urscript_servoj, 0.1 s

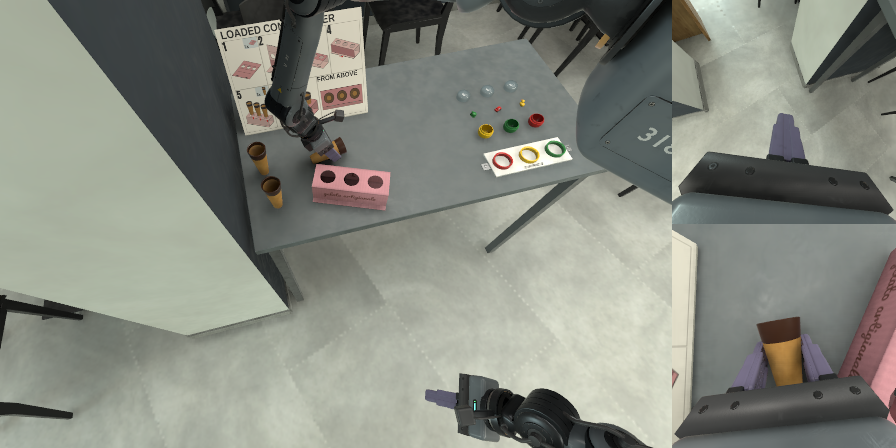R joints 7 75 -87 67 -36 17 107, -12 -607 24, -40 19 -90, 42 91 0, 47. L joints 36 34 -89 100 -19 -34 -126, 361 -8 107, 28 -50 -82, -87 -50 0, 0. Torso joints 686. Base. Camera 454 -177 833, -32 -28 -91, -65 76 -1
servoj([0.1304, 1.3114, -1.5213, 1.1660, -0.6218, 0.3008, 1.8643]) # right
rq_move(129) # right
servoj([0.6306, 0.5950, -1.5534, 1.7533, -0.3308, -0.5939, -2.1995]) # left
rq_move(255) # left
set_torso([0.686])
set_base([0.000, 0.000, 0.0000])

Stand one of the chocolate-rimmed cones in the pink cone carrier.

servoj([0.1254, 1.3410, -1.5161, 1.2082, -0.6217, 0.2914, 1.8714]) # right
